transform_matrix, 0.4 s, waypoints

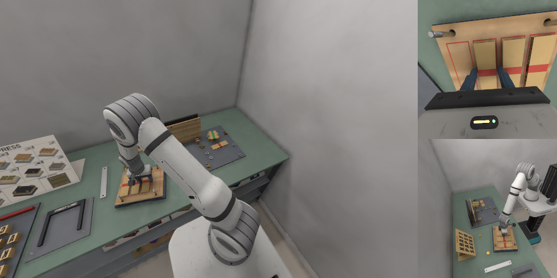R 497 280 910, 0 -1 -100, 24 97 -1, 49. Base. Camera -2 116 1644, 64 -29 -71, -42 -91 0
matrix: -0.971 0.237 -0.002 0.497 0.237 0.971 -0.007 0.280 0.001 -0.007 -1.000 0.910; gripper: 0.049
base: 0.000 0.000 0.000

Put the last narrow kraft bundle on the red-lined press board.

matrix: -0.972 0.237 -0.002 0.497 0.237 0.972 -0.007 0.280 0.000 -0.007 -1.000 0.918; gripper: 0.055
